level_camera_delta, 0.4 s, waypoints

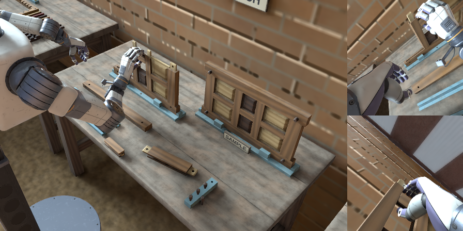R -156 878 1420, 67 -2 74, -11 -99 8, 43, tips 15 17 124, 21 76 125, 4 75 125, -12 76 122, -27 77 109. L -437 904 1417, 0 100 0, -72 0 -70, 29, tips 15 -25 124, 20 -68 125, 4 -69 126, -12 -69 122, -27 -71 109. Base. Camera 1098, 0 66 75, 100 -1 0

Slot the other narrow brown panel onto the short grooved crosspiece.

R474498468497501501499t500500500i500500500m500500500r500500500l500500501 L500500500500500500501t500500500i500500500m500500500r500501500l500501500
